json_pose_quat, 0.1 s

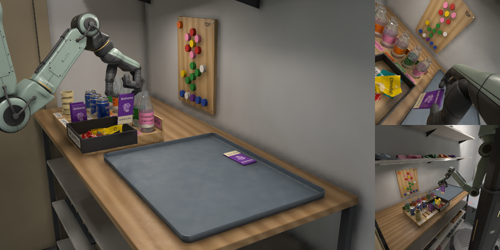R 365 301 200, 7 -13 -99, 76 65 -4, 29, tips 21 23 130, 22 89 132, 8 53 82, -13 50 73. Base. Camera 684 -979 523, -9 95 -31, 100 9 0
{"arm": {"position": [0.365, 0.301, 0.200], "rotation": [0.058, 0.414, 0.907, -0.046], "gripper": 0.029, "thumb": [0.021, 0.023, 0.130], "index": [0.022, 0.089, 0.132], "middle": [0.008, 0.053, 0.082], "ring": [-0.013, 0.050, 0.073]}, "base": [0.000, 0.000, 0.000]}

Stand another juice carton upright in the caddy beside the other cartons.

{"arm": {"position": [0.328, 0.340, 0.209], "rotation": [0.058, 0.411, 0.909, -0.046], "gripper": 0.027, "thumb": [0.022, 0.025, 0.131], "index": [0.021, 0.088, 0.131], "ring": [-0.013, 0.050, 0.072]}}
